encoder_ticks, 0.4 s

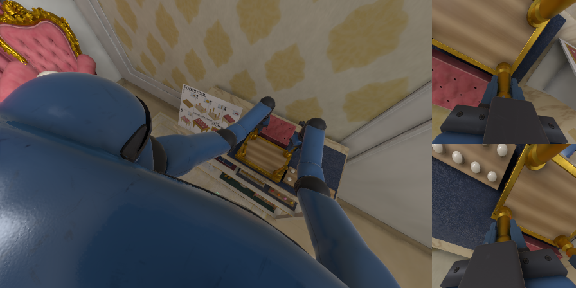R joints -10 41 49 0 -91 152, 654 -115 130, 0 0 -100, -61 79 0, 28. L joints -9 41 50 0 -91 -152, 654 121 129, 0 0 -100, -33 95 0, 28. Torso joints 768. Base. Camera 84 36 881, 40 28 -87, 57 -82 0
1933,2516,2608,2046,1016,3780,28,1943,2510,2617,2049,1014,322,28,768,0,0,2048

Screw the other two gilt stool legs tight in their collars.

1933,2513,2615,2048,1017,3844,43,1942,2510,2617,2047,1014,256,43,768,0,0,2048
